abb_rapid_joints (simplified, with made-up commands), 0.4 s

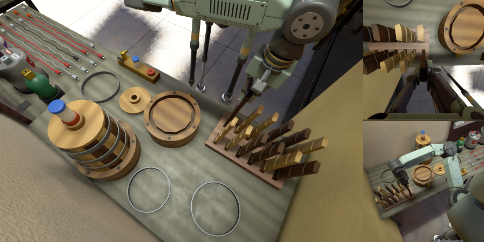R joints 31 117 -72 111 -58 101 96, 568 198 229, -1 -9 -100, -18 -98 9, 11. Torso joints 608. Base. Camera 914 148 652, -41 -19 -89, -41 91 -1
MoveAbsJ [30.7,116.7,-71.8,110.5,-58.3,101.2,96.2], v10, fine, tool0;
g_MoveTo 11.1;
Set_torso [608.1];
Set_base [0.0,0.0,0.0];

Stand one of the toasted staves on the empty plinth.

MoveAbsJ [42.0,113.9,-63.1,110.7,-57.3,106.1,88.9], v200, fine, tool0;
g_MoveTo 0.0;
Set_base [-0.2,0.0,0.0];
